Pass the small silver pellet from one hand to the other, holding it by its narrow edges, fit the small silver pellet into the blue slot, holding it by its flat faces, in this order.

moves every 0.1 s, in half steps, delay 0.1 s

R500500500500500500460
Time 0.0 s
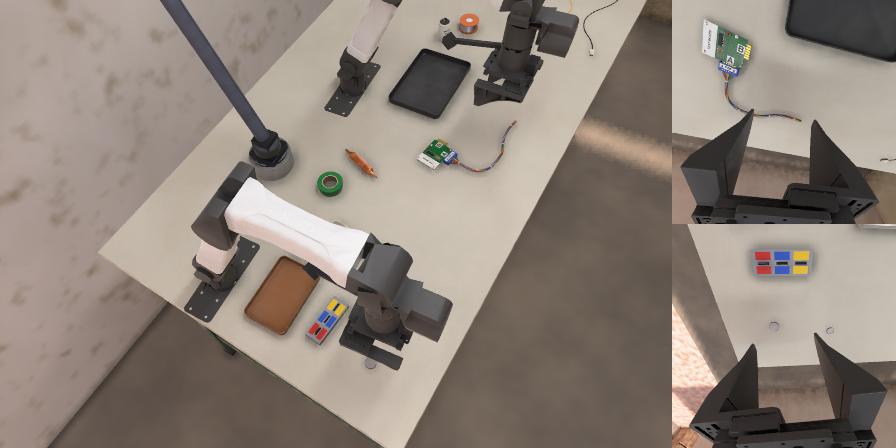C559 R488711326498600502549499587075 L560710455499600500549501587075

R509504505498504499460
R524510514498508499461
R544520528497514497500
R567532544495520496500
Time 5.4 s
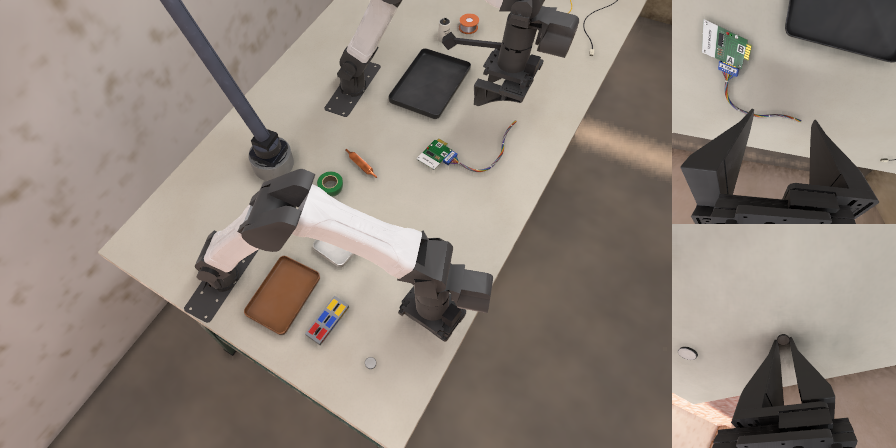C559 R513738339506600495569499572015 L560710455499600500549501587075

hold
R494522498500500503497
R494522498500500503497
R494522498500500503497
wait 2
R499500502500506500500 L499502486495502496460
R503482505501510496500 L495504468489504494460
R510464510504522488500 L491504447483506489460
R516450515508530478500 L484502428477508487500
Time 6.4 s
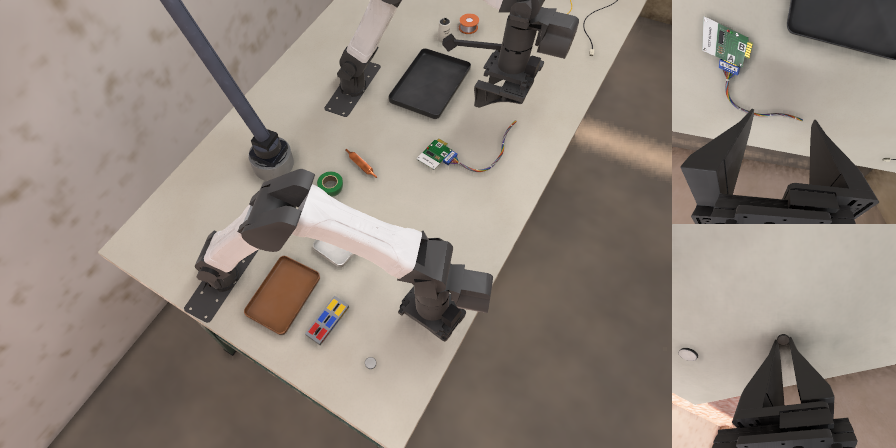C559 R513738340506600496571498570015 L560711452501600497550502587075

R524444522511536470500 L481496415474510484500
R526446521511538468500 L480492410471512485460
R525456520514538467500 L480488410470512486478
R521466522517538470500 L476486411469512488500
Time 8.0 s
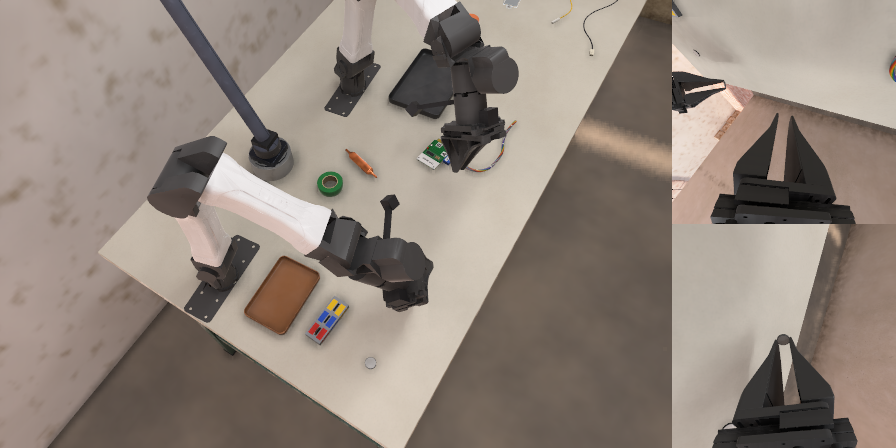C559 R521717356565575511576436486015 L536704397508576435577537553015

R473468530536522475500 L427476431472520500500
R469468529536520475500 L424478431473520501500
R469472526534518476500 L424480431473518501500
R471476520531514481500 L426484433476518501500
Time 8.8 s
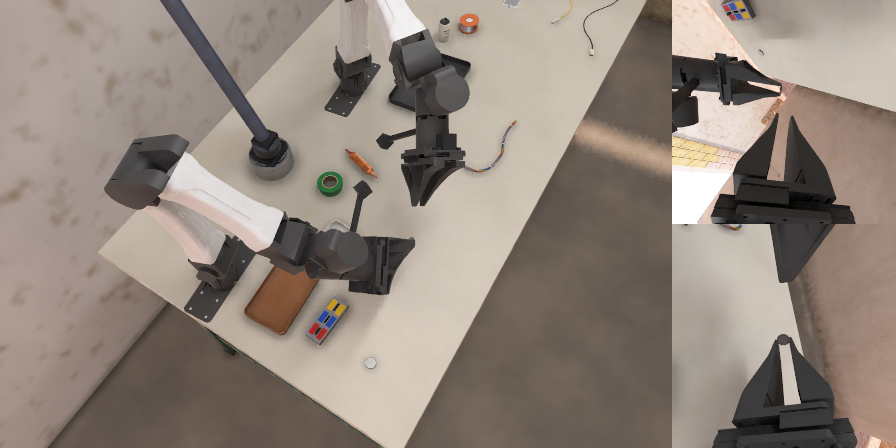C559 R513709364583554518555432451015 L515699375495556417584547526015

L488524483500504503500
R497496503 L493514489
R499496502501500498500
hold
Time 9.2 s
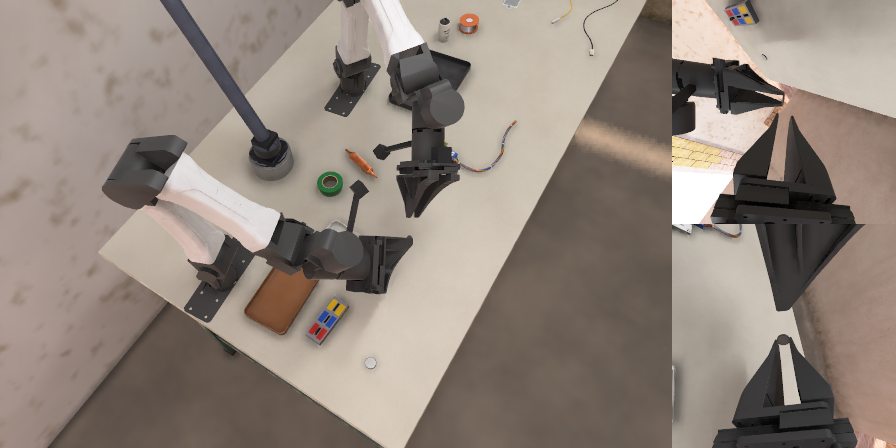C559 R513709364583553519554432450015 L514701373493556417584548525015

hold
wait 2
L492514488496500505500
L489520478492500507500
L489526476492500507500
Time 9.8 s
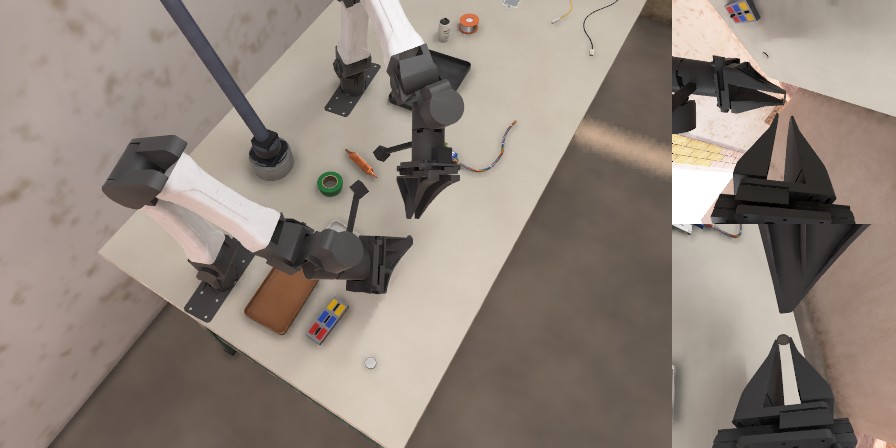C559 R513709364583553519554432450015 L514701372493554416584549524015

L489528478492500507500
L488526483495500506500
L489524488495500506500
L491520492
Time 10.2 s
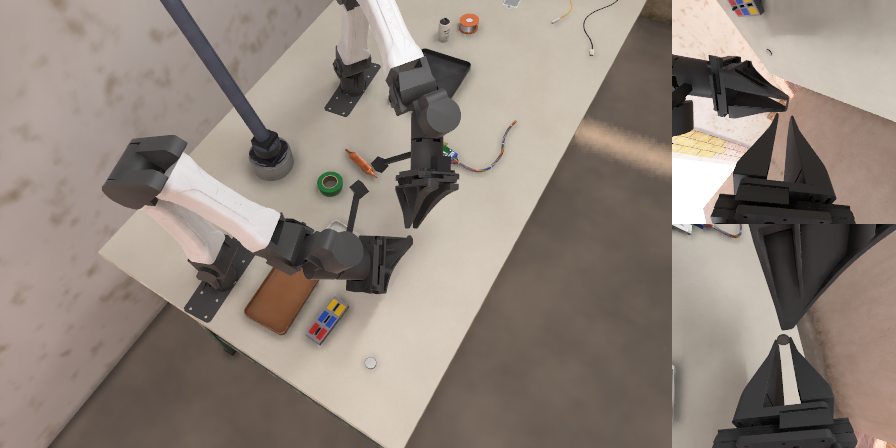C559 R513709364583553519554432450015 L513704368493549413582552522015

hold
hold
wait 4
L489520494498498499500
L489524488495494496500
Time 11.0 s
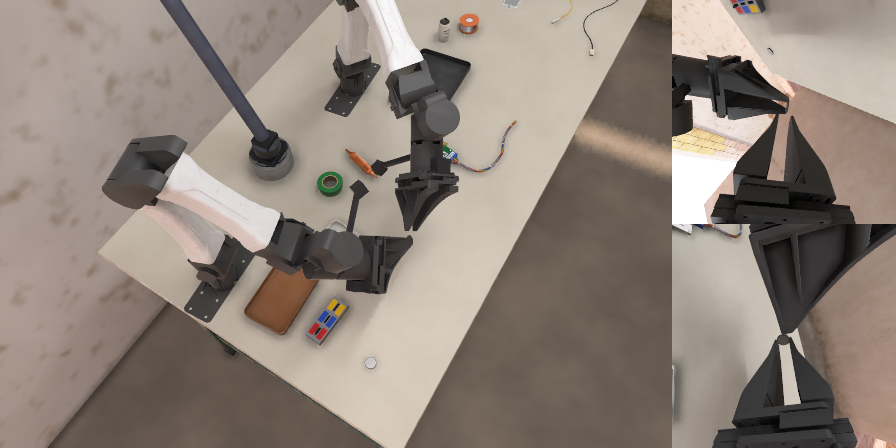C559 R513709364583553519554432450015 L513705367493548412582553522015

L490526487494492495500
L494520488494492498500
hold
hold
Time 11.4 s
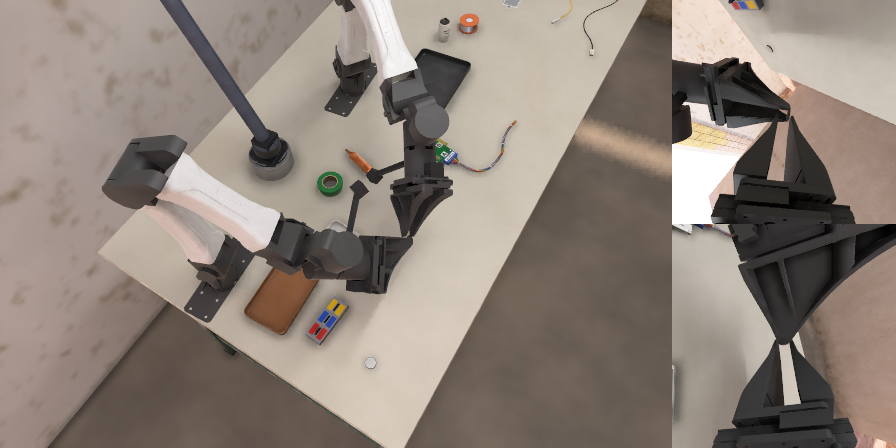C559 R513709364583553519554432450015 L512706365498544410582552523015

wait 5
L504516501
L510516503503498500500
L509516505
L509516505
hold
hold
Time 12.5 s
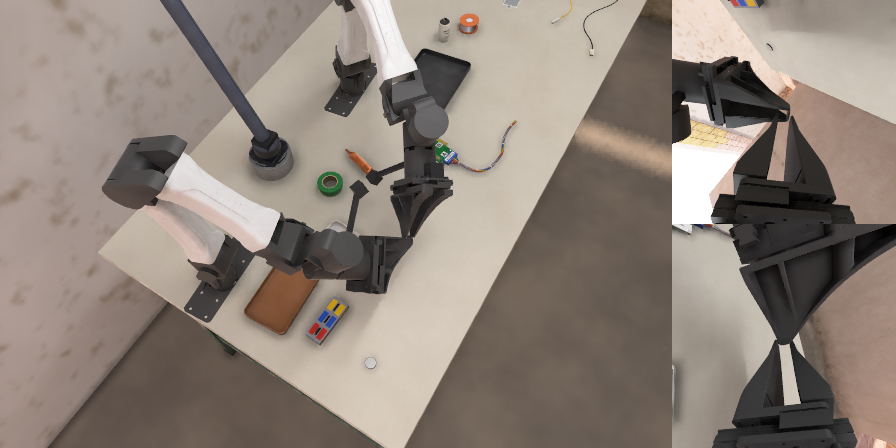C559 R513709364583553519554432450015 L513706366498544410582551524015

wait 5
L505514504503502497500
L506514502501504493495
L506514502
L506514502503502497497
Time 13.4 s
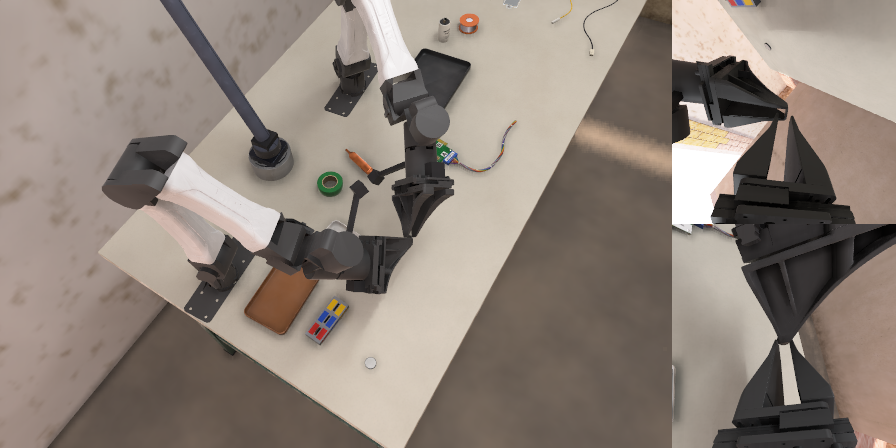C559 R513709364583553519554432450015 L513707366498544410584549523010

hold
L502512501503500500497
hold
hold
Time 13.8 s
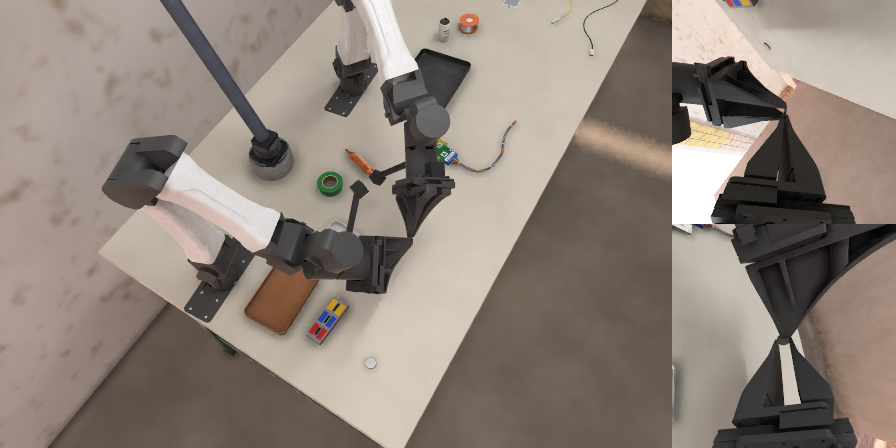C559 R513709364583553519554432450015 L513707366498544410584549522002

hold
R497496500501500498519
L503514503503500500505
hold
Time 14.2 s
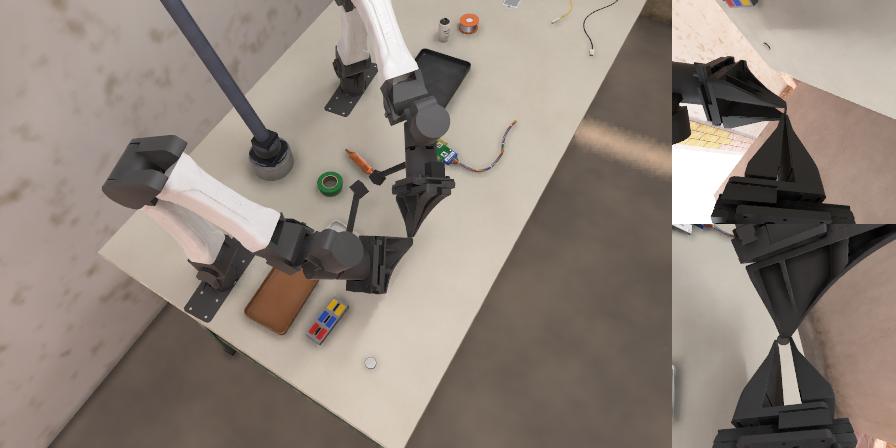C559 R513709364583553519554432450034 L513707366498544410584549522001

hold
R492494491501502498500
R480488474501506498500
R467480445500512497500 L499514494504504498500
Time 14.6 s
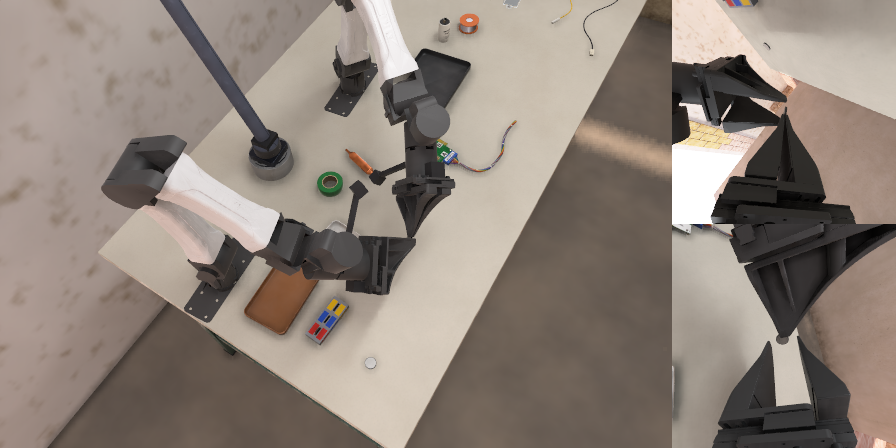C559 R512708362584552518553432449034 L513707366498544410584549522001

R458476415498520496500 L494514482505510494500
R452474394498528496500 L486510463507516488500
R448476383497534495500 L476500444509526482500
R442478381497538495500 L460496429509534479500
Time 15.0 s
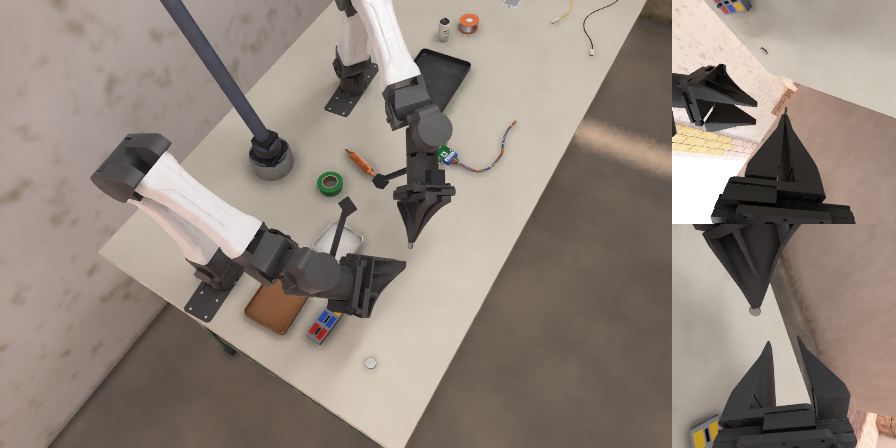C559 R505703345587549503542429443034 L512708361495547412589543518001

R436478382497540495500 L449498426509538476500
R429478384495542496500 L441506429509540476500
R424476384494542495500 L439514435510540478500
R418478388494542495500 L436520443509540479500
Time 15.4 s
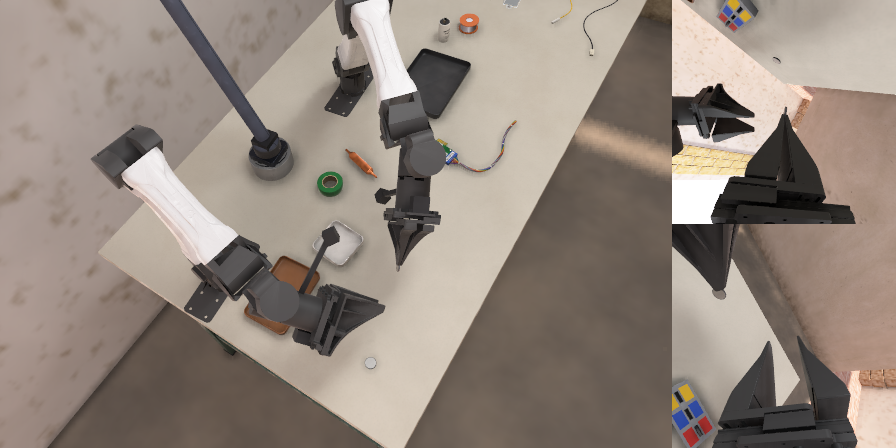C559 R495698323587545479524425438034 L504707349483553417596529499001

R412484393494542495500 L435524450509540479500
R410486407495540496500 L430526456508540478500
R415486424494536498500 L428526462506542479500
R428486442494528498500 L426530471506542479500
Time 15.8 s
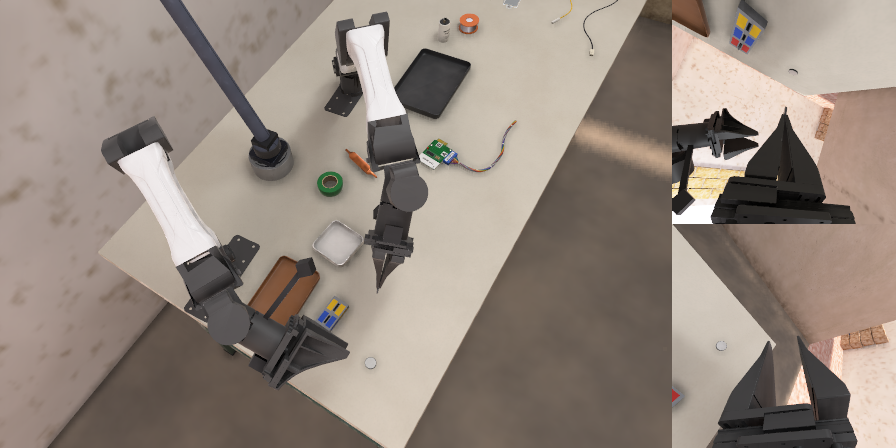C559 R482694307581542458507423437034 L494710342474558423596518481001

R445492460496522499500 L427536479505542481500
R461500479500514500500 L425542488505542481500
R478502492 L425550494505542481500
L427554498505540484500
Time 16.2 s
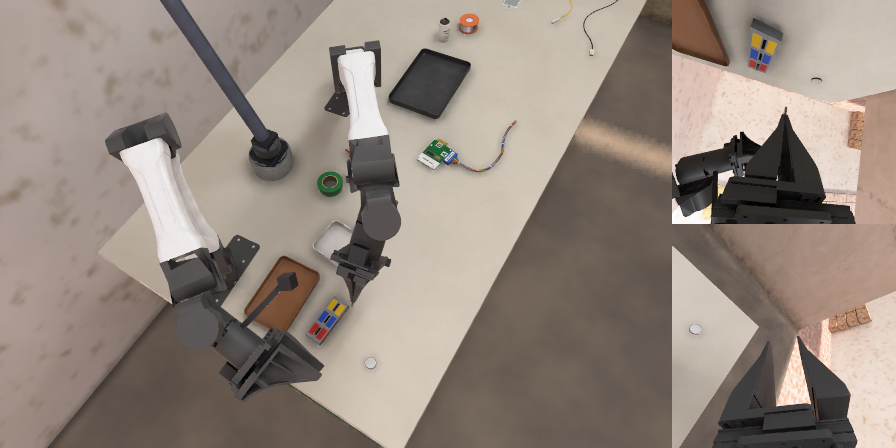C559 R473692300575539447498421439034 L481715338463564433589506456001

R495506503 L433556503506536487500
L444554506504528488500
L459550506505520491500
L473542504
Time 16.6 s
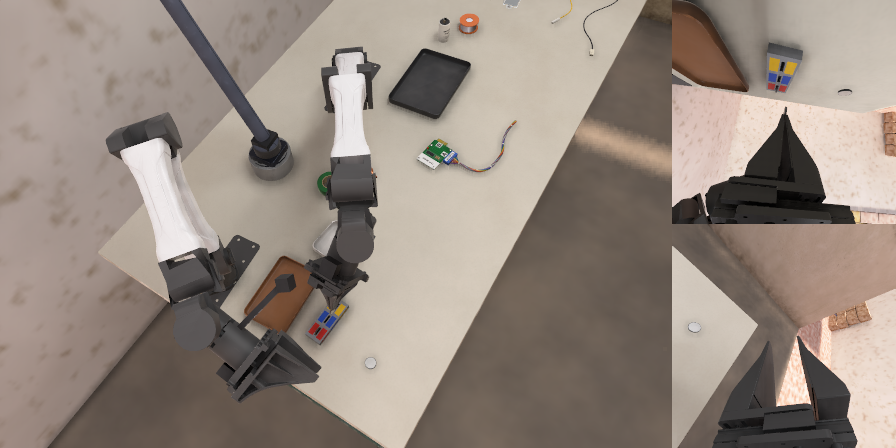C559 R472692300575540447498421439034 L472721338457568440581499441001

L483540505
L491536505506504499500
hold
hold
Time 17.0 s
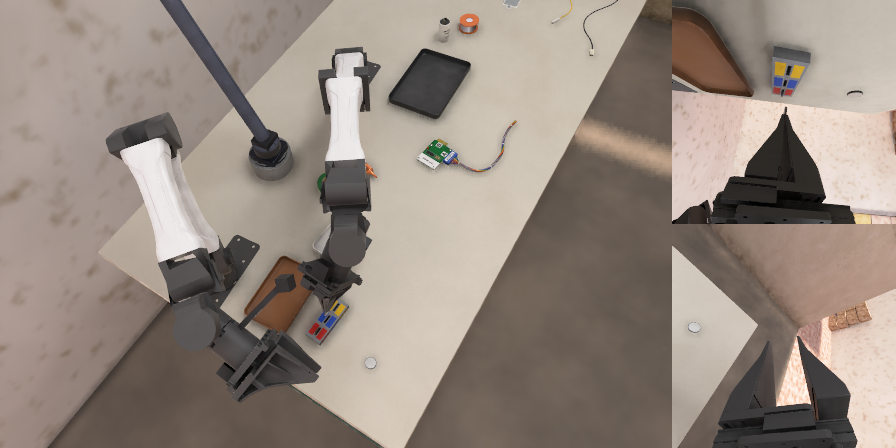C559 R472692300575540447498421439034 L471723338457568441580499440001

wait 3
L493526502504500501500
L492526501505498504500
L491524498
L491524498505498504500
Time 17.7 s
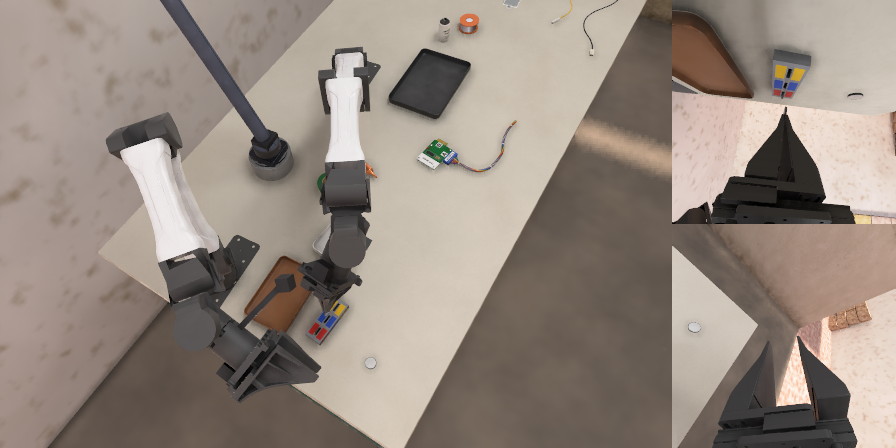C559 R472692300575540447498421439034 L470724338456568441580500440001

L490538500505498504500
L490548502507498503500
L491550505509500502500
L492534504
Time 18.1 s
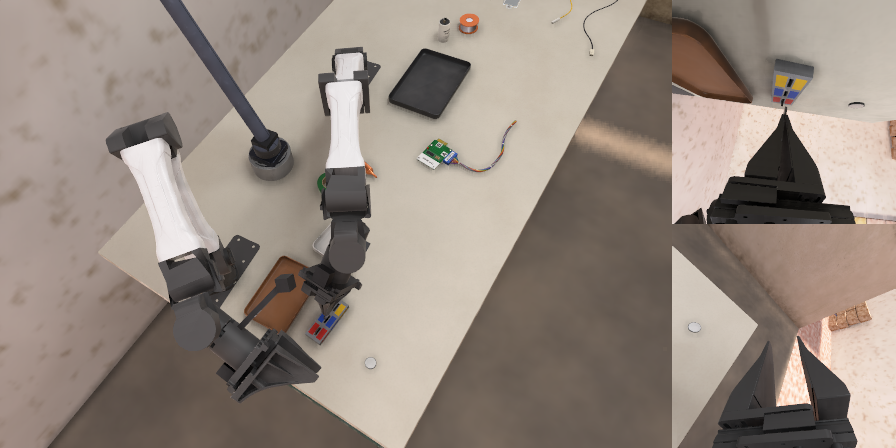C559 R472692300575540447498421439034 L470729338456569442581502441001

hold
hold
hold
hold
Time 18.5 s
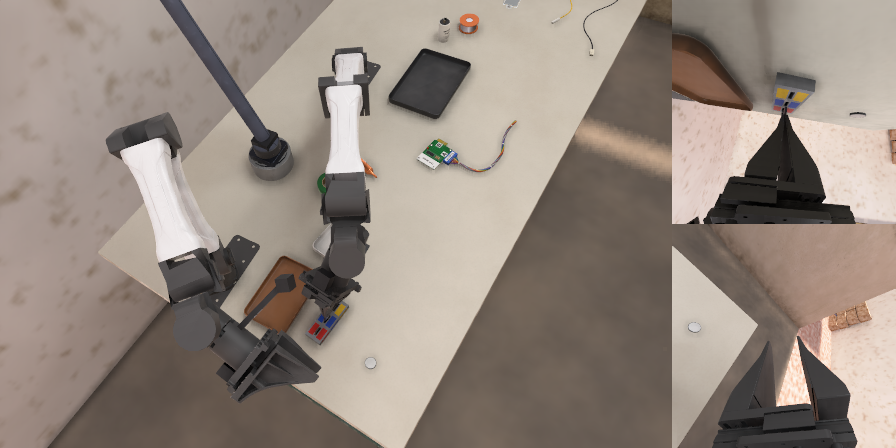C559 R472692300575540447498421439034 L469730338456570443581503441001

hold
L495520503
L495522503504500501500
L496526505
L495528506
L495532506507500501500
L498530506
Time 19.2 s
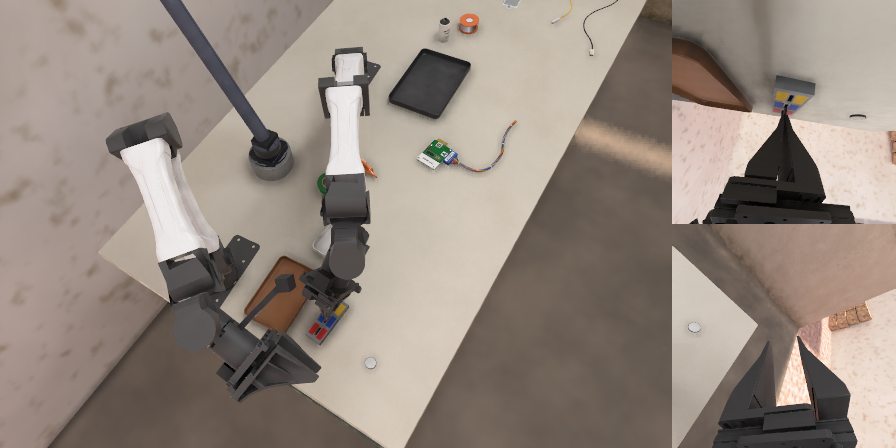C559 R472692300575540447498421439034 L469732338456570444581503441001

L498526506507500501500
L496530505
hold
hold
